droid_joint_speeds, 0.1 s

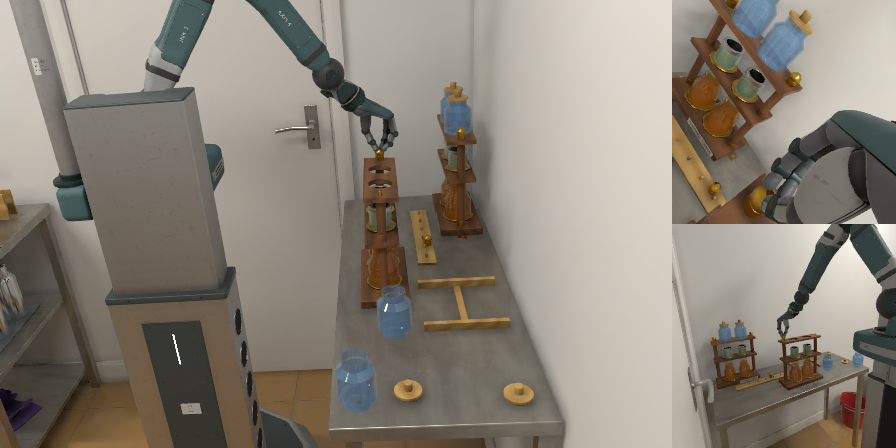R joints 72 22 124 -5 0, 234 -483 325, 1 -3 -100, 31 -95 4, 4, tips 15 37 123, 24 55 125, 6 57 124. Torso joints 780. Base. Camera -1290 -473 847, 90 7 -43, 4 -100 -9

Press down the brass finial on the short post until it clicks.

[-0.01, 0.04, -0.04, 0.01, 0.00, 1.00, 0.000, 0.000, 0.000, 0.000, 0.000, 0.000, 0.000, 0.000, 0.000, 0.002, 0.000, 0.000, 0.00]
